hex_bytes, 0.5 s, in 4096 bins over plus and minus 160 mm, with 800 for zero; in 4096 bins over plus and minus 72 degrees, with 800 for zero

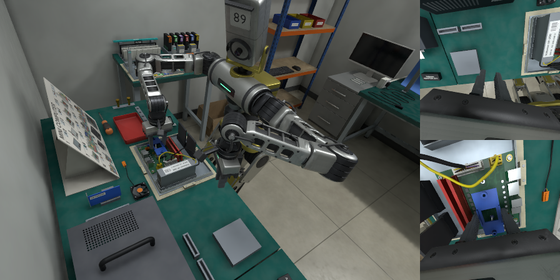R -140 707 771, 0 100 1, -85 1 -53, 47. L 104 558 471, -1 100 0, -21 0 98, 21. Base. Camera 777, 8 64 76, 99 -13 0

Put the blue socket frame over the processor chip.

90A7FA81C7F58097F29FF800800800800800800CFE800800800
